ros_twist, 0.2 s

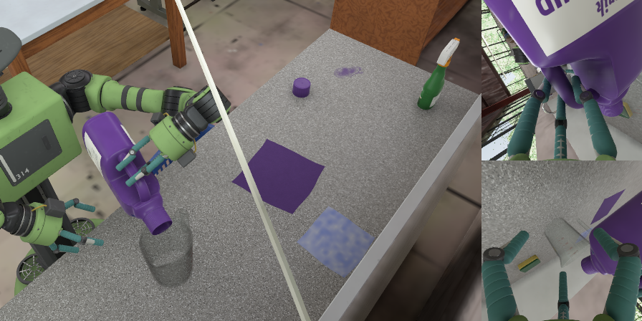R 431 -54 143, 39 59 -70, -62 74 28, 102. L 469 59 281, -32 -81 -49, -4 53 -85, 35. Camera 1033 -273 1070, -40 50 -77, 78 63 1

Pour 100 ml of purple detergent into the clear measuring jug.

right_twist: {linear: {x: 0.000, y: 0.000, z: 0.000}, angular: {x: 0.00, y: 0.00, z: 0.00}}
right_gripper: {position: 0.102}
left_twist: {linear: {x: 0.014, y: -0.003, z: 0.003}, angular: {x: 0.00, y: 0.09, z: 0.00}}
left_gripper: {position: 0.000}
